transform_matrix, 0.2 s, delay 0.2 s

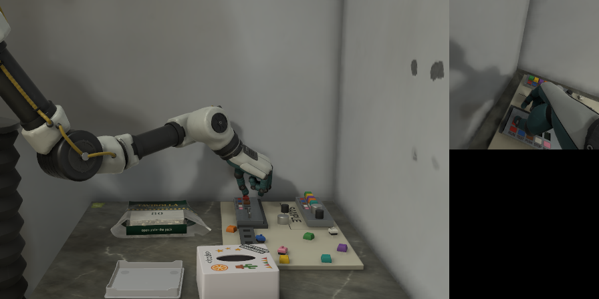R 634 -300 47, 28 27 -92, 70 -72 0, 10, tips 19 29 124, 15 65 125, 7 44 74, -10 40 66, -21 39 59. Camera -384 -1154 411, 72 67 -19, 68 -73 1
matrix: 0.659 0.698 0.279 0.634 0.645 -0.716 0.266 -0.300 0.386 0.005 -0.923 0.047; gripper: 0.010; thumb: 0.019 0.029 0.124; index: 0.015 0.065 0.125; middle: 0.007 0.044 0.074; ring: -0.010 0.040 0.066; little: -0.021 0.039 0.059

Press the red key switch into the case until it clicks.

matrix: 0.665 0.697 0.267 0.636 0.646 -0.717 0.262 -0.298 0.375 -0.002 -0.927 0.045; gripper: 0.011; thumb: 0.012 0.029 0.124; index: 0.015 0.065 0.126; little: -0.021 0.040 0.059
